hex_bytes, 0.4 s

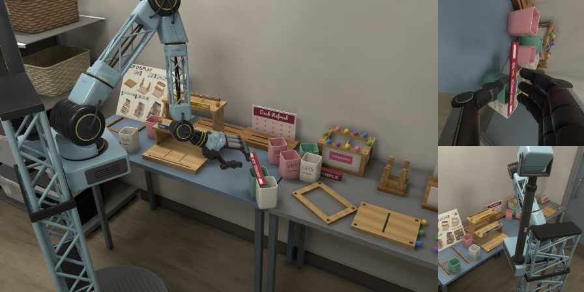R 59 881 1340, 81 57 11, 57 -82 7, 29, tips 0 -27 176, 30 25 178, 0 25 178, -30 25 178. Base. Camera 1020, -2 52 85, 100 3 0

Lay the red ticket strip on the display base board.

8307BB82B6FD7FF7FFCDA800800800800800800800800800800800800800800800
